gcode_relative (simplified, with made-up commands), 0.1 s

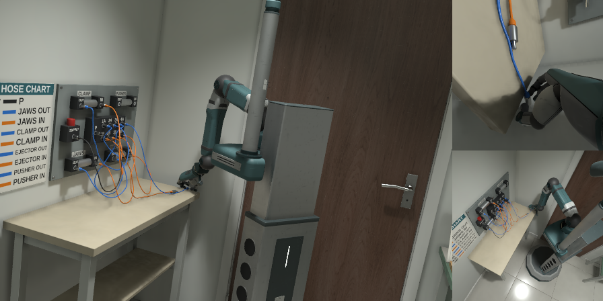R 588 -15 -6, 32 -44 -84, 81 58 0, 11, tips 18 28 106, 17 65 108, 7 43 74. Base. Camera -1251 1144 602, 79 -58 -18, -56 -81 15

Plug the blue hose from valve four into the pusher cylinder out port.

G91 G1 X-0.4 Y0.6 Z0.4 A0.0 B0.0 C0.0 S4.2
M100 (thumb) 0.0 2.5 0.0
M100 (index) 0.5 -2.5 0.0
